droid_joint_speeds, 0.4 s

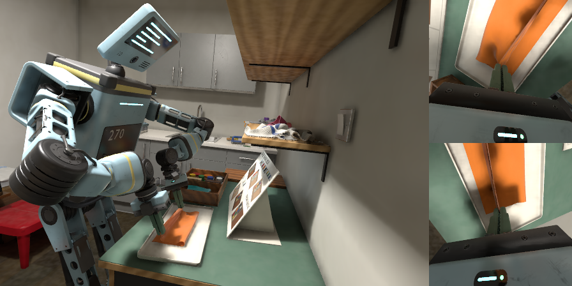R joints 79 48 -103 133 -149 77 1, 344 -169 846, 37 7 -93, 92 6 38, 2. L joints 92 19 -116 123 -139 79 44, 340 45 845, 37 -5 -93, -89 -31 -34, 2. Torso joints 485. Base. Camera 613 -847 1259, -17 97 -15, 98 18 9

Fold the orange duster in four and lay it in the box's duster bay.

[-0.06, -0.01, -0.04, -0.01, -0.13, 0.00, 0.04, 1.00, -0.06, -0.03, -0.04, -0.01, -0.10, 0.03, 0.05, 0.95, 0.000, 0.000, 0.000, 0.000]
